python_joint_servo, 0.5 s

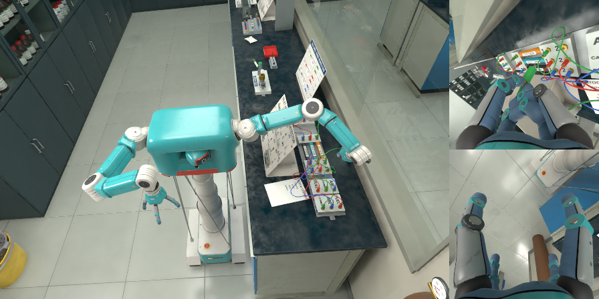R joints 86 40 -46 103 99 -115 -7, 401 -120 1176, 0 0 -100, 0 100 0, 126, tips 0 -73 123, 72 0 123, 0 72 123, -72 0 123. L joints 64 114 -97 75 -84 106 -15, 91 751 1074, -71 0 -70, 67 30 -68, 0, tips 0 -18 96, 8 0 124, 0 17 67, -7 0 124. Torso joints 501. Base. Camera 1050 222 2226, -67 -5 -74, 3 100 -8
right.servo_j([1.506, 0.700, -0.808, 1.799, 1.734, -2.003, -0.125])
right.gripper.move(0.126)
right.move_thumb(0.000, -0.073, 0.123)
right.move_index(0.072, 0.000, 0.123)
right.move_middle(0.000, 0.072, 0.123)
right.move_ring(-0.072, 0.000, 0.123)
left.servo_j([1.113, 1.994, -1.700, 1.302, -1.466, 1.843, -0.262])
left.gripper.move(0.000)
left.move_thumb(0.000, -0.018, 0.096)
left.move_index(0.008, 0.000, 0.124)
left.move_middle(0.000, 0.017, 0.067)
left.move_ring(-0.007, 0.000, 0.124)
torso.move(0.501)
base.move(0.000, 0.000, 0.000)

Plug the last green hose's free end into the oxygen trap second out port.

left.servo_j([1.070, 1.940, -1.750, 1.215, -1.332, 1.821, -0.292])
left.move_thumb(0.000, -0.023, 0.085)
left.move_index(-0.002, 0.000, 0.119)
left.move_middle(0.000, 0.017, 0.078)
left.move_ring(0.003, 0.000, 0.118)
